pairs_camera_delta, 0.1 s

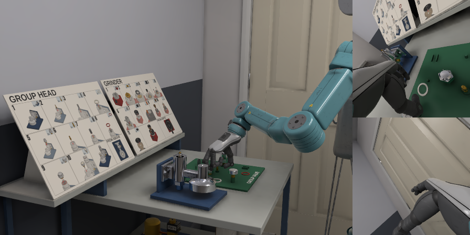R 792 -235 1945, -94 -6 33, 32 -48 82, 96, tips 15 -12 123, 21 106 124, 4 106 125. L 146 184 1387, -1 98 18, 86 -8 50, 29, tips 16 -16 107, 16 -77 108, 6 -44 74. Base. Camera 485, 1 -98 -19

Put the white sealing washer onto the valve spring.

R: position x=+0 y=+0 z=+0 | L: position x=-3 y=+19 z=+6 rotation rx=+0.1 ry=+0.0 rz=+0.0 grip=+1 thumb thumb_x=-1 thumb_y=-1 thumb_z=+0 index index_x=+0 index_y=+0 index_z=+0 middle middle_x=+0 middle_y=+0 middle_z=-1 | base forward=+0 left=+0 turn_left=+0.0
